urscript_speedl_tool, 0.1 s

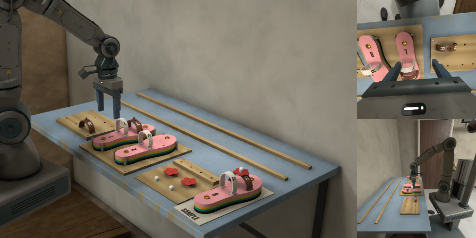R -219 603 1585, 1 100 0, -66 0 75, 84. Base. Camera 719, 1 37 93, 100 -3 0

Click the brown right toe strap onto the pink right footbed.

speedl(in_tool([0.037, 0.224, 0.013, 0.00, 0.00, 0.00]), a=5)
rq_move(61)
set_base([0.000, 0.000, 0.00])
